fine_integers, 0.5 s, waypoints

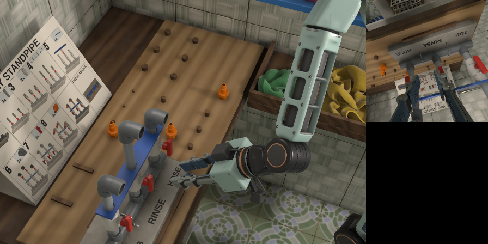R 462 294 197, 72 20 -67, -25 97 3, 36. Base. Camera 68 777 1156, 40 -48 -78, -77 -63 0
46161,29416,19704,-2759,22894,1600,3584,0,0,0

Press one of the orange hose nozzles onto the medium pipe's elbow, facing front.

53263,18132,25122,1306,24177,2340,3584,3,5,1
